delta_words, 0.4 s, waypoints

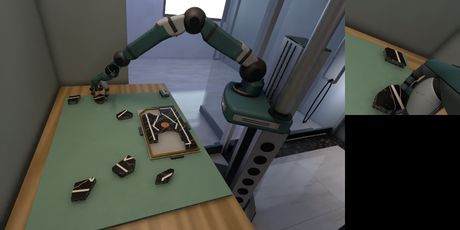R -323 481 819, -3 99 -12, -97 0 23, 29, tips 15 17 124, 15 77 125, 7 44 63. Base. Camera 515, 6 56 83, 99 -11 0

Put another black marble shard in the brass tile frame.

R right 1 away 1 tipnear 10 cw 13 tipleft 4 close 15t501511498i501489498m500501500 B500500500
